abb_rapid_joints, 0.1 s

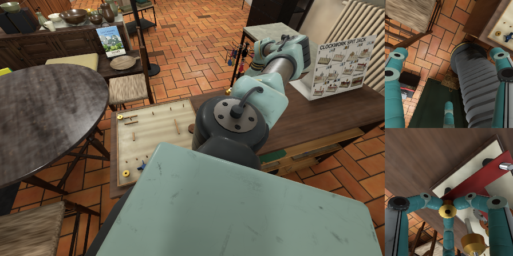R joints 95 112 -129 45 -87 76 26, -24 -821 83, -1 -1 -100, 50 87 -1, 20, tips 0 -20 131, 16 8 131, -15 8 132. L joints 112 20 -94 91 -107 115 -57, 487 57 375, 0 0 -100, 0 -100 0, 142, tips 0 82 147, 71 -41 147, -71 -41 147. Torso joints 391. Base. Head -71 53. Camera 48 -73 657, 19 -57 -80, -95 -33 0
T_ROB_R: MoveAbsJ [94.7,112.4,-129.1,44.6,-86.8,76.1,26.1], vmax, fine, tool0;
T_ROB_R: g_MoveTo 20.1;
T_ROB_R: Set_thumb [0.0,-19.6,131.2];
T_ROB_R: Set_index [15.9,7.8,131.0];
T_ROB_R: Set_middle [-14.8,8.0,131.6];
T_ROB_L: MoveAbsJ [111.8,19.7,-93.5,91.0,-107.3,114.5,-56.5], vmax, fine, tool0;
T_ROB_L: g_MoveTo 142.1;
T_ROB_L: Set_thumb [0.0,82.0,146.6];
T_ROB_L: Set_index [71.1,-41.0,146.5];
T_ROB_L: Set_middle [-71.1,-41.1,146.5];
Set_torso [390.6];
Set_base [0.0,0.0,0.0];
Set_head [-71.0,53.0];

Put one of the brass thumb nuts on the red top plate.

T_ROB_R: MoveAbsJ [95.3,111.3,-131.3,42.9,-84.5,76.1,60.3], vmax, fine, tool0;
T_ROB_R: g_MoveTo 5.2;
T_ROB_R: Set_thumb [0.0,-11.9,126.9];
T_ROB_R: Set_index [7.1,3.1,125.4];
T_ROB_R: Set_middle [-7.1,1.7,126.6];
T_ROB_L: MoveAbsJ [111.8,19.7,-93.5,91.0,-107.4,114.5,-56.5], vmax, fine, tool0;
